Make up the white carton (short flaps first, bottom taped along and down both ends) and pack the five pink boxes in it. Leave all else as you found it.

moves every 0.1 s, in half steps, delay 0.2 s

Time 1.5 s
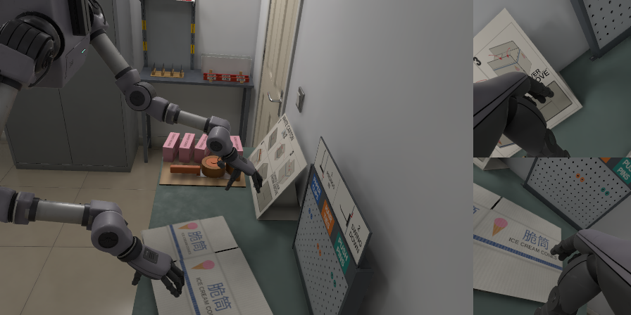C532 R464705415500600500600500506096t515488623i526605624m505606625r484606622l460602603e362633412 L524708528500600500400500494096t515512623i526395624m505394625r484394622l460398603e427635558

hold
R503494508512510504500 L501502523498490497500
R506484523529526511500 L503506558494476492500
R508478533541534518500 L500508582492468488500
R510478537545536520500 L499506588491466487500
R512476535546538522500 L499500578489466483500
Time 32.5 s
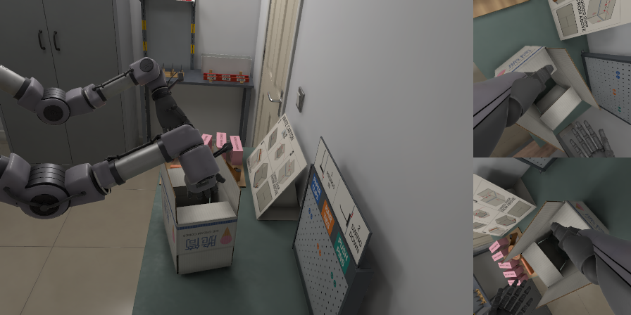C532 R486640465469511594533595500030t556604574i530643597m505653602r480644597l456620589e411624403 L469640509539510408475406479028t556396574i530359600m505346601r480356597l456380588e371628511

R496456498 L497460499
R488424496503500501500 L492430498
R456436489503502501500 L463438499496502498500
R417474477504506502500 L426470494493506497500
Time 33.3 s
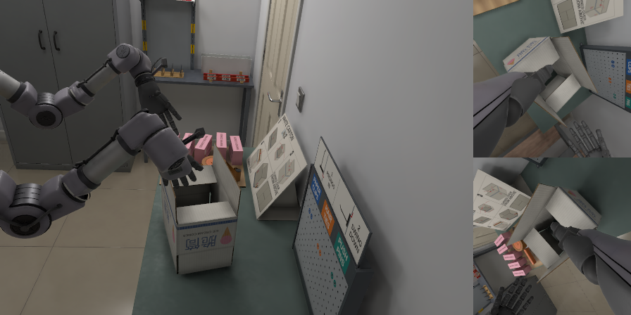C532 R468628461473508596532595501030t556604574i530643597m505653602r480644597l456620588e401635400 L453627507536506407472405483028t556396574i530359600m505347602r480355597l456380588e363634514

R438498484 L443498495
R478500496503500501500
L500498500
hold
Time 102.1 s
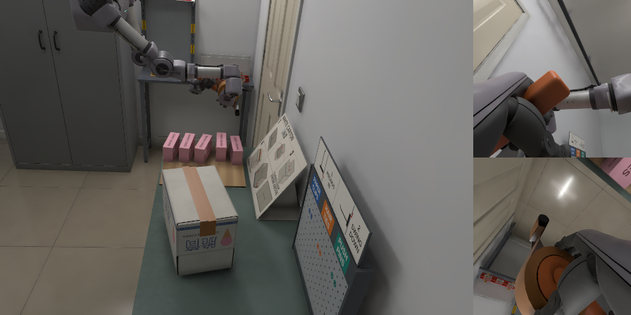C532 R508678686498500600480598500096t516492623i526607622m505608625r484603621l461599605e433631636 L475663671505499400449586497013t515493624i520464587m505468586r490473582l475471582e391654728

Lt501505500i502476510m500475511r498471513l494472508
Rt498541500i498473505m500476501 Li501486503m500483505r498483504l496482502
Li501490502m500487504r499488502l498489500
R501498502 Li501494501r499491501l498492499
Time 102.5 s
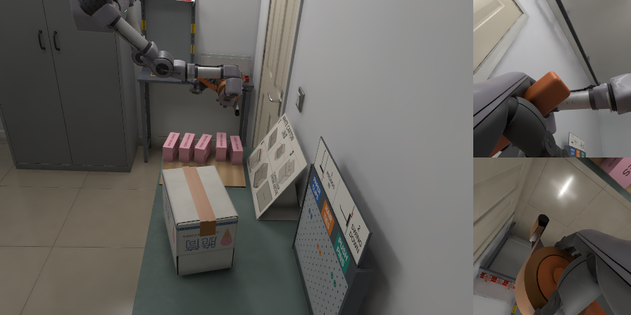C532 R508678686498499600480598500096t516490623i526607622m505608625r484603621l461599605e433631636 L475663671505499400450586497062t515504624i523425624m505427622r487427620l467427610e391654728

Lt500499500i500497500l499495499
Lm500499500
Rt498540500i499473505 Lt500498500m500499500
Rt498540500i499473505
Ri499473505 Lt499498500
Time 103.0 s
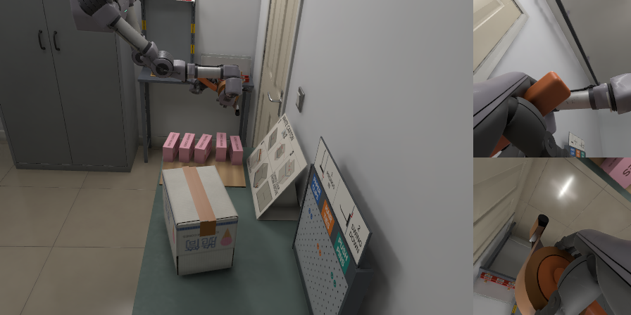C532 R508678686498499600480598500096t515491623i526607622m505608625r484603621l461599605e433631636 L475663671505499400450586497072t516504624i524416626m505417625r486416622l464416609e391654728

Rt498540500i499472505
Ri499472505r501488502
Ri499473505
Rt498539500i499472505 Lt500499500
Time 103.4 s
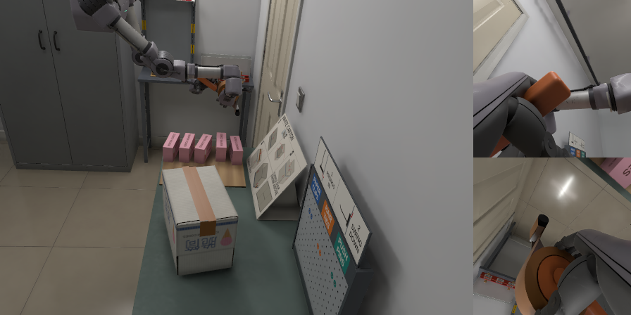C532 R508678686498499600480598500096t515491623i526607622m505608625r484603621l461599605e433631636 L475663671505499400450586497071t515502624i524416625m505416625r486416622l464416609e391654728

Ri499472505 L500500514
Rt498539500i499472505 L500500539
Ri499472505m500475501 L498500562
Ri499472505 L497500570
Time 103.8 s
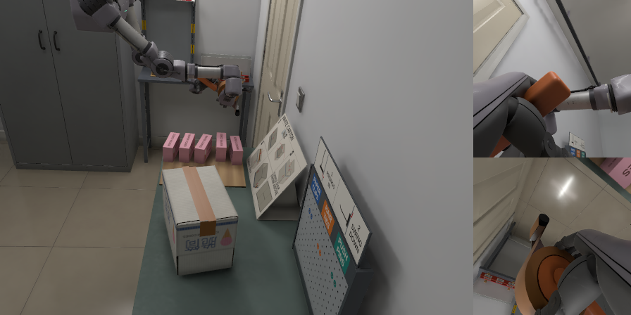C532 R508678686498499600480598500096t515490623i526607622m505608625r484603621l461599605e433631636 L475663673505499400450586497070t515501624i524416625m505416625r486416622l464416609e391654729

L497502577
L498502586t500499500
R496496466484500494500 L497500592t500498500
R489492413462500482500 L496500594t500497500
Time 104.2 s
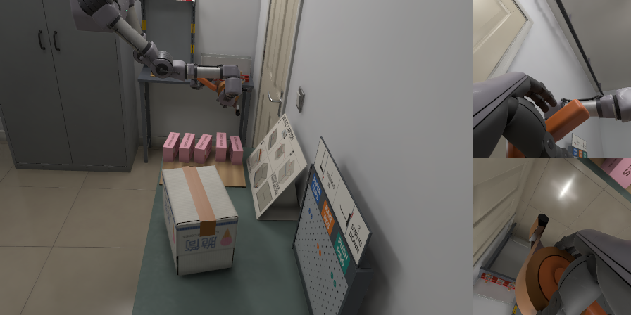C532 R508678686499500600481598500096t513491623i526607622m505608625r484604621l461599605e433632636 L475663689504500400450586498069t515501624i524416625m505416625r486416622l464416609e390654739

R483498379447498475500t501538501i498472505 L497500570t500497500
R482508370442494474500 L501500533t500497500
R484518376440492475500 Lt500497500
R484526373438490477500t502538501i498472505 L501500497t500497500
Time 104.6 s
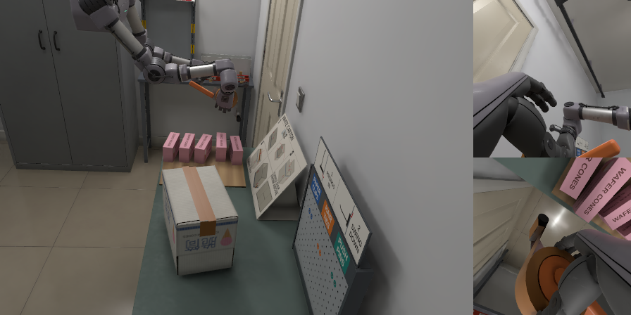C532 R506678670500524597492597476096t513491623i526607623m505608625r484603621l461599605e425638634 L474663705504500400450586498067t515498624i524416625m505416625r486416622l464416609e390652752

R482530377439488481500 Lt500497500
R484530383440486483500 Lt500497500
R484530380437482485500 Lt500497500
R484530383436482488500t502539501i498472505r501488502 Lt500497500
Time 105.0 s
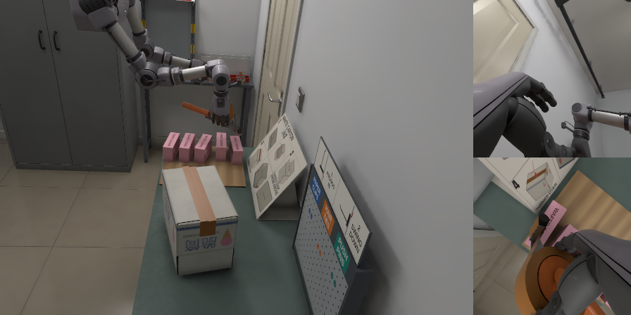C532 R502686640501567574512573433096t514489623i526607623m505608625r484603622l461599605e418644632 L474663706504500400450586497063t515494624i524416625m505416625r486416622l464416609e391651753

R485526385438480491500
R484524387439480493500
R483532386436480495500
R484546390437478497500
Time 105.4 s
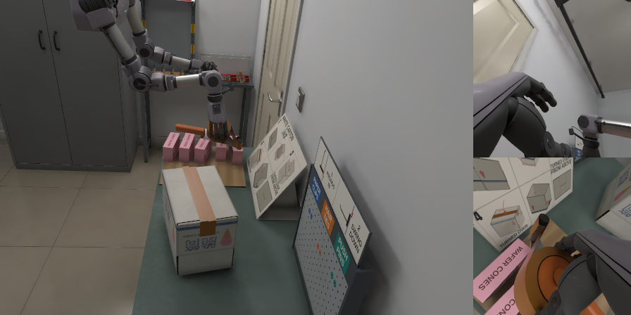C532 R499693614500593537529535411096t515491623i526606623m505607625r484602622l461599605e411648630 L474663706504500400450586498060t515491624i524416625m505416625r486416622l464416609e391651753

R490540420454482500500
R494518463478492500500
hold
hold
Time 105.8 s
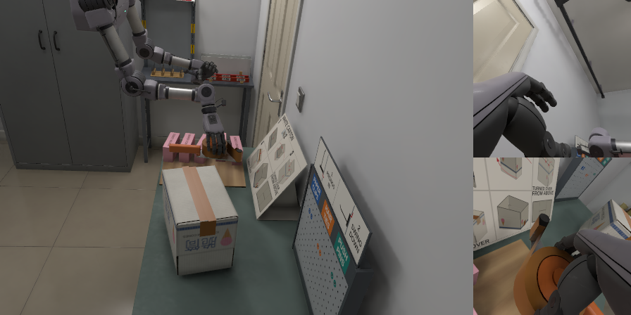C532 R496701593500600501541501409096t516489623i526607623m505607625r484602622l461599605e404651625 L474663706504500400450586497060t515491624i524416625m505416625r486416622l464416609e391651753

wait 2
R502496499
R502494499
Rt498540501i498472505
hold
